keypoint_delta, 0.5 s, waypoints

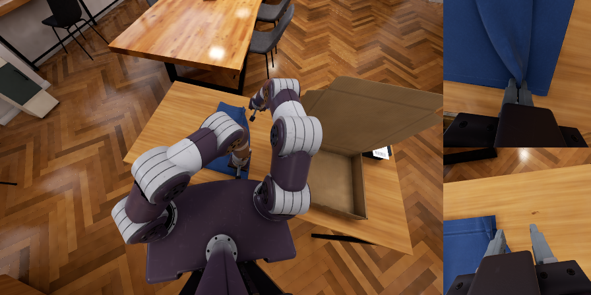R 210 742 644, 12 87 48, 97 -1 -23, 45. L 80 803 273, -1 100 -1, 96 1 -30, 7. Base. Camera 840, 0 89 45, 100 0 0

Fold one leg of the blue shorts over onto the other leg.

R500500500 L499510498548495486483503507 B500500500
